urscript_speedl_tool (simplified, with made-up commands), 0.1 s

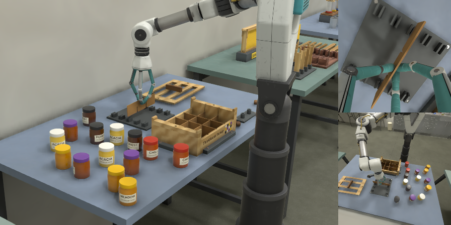R -95 729 1925, 0 100 0, 82 0 -57, 0, tips 0 -6 199, 5 4 198, -3 4 199. Base. Camera 800, 1 37 93, 100 -3 0

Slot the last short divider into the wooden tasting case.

speedl(in_tool([-0.039, 0.115, -0.115, 0.01, -0.01, -0.68]), a=5)
rq_move(216)
set_thumb([0.000, 0.000, 0.000])
set_index([0.000, 0.000, 0.000])
set_middle([0.000, 0.000, 0.000])
set_base([0.000, 0.000, 0.00])
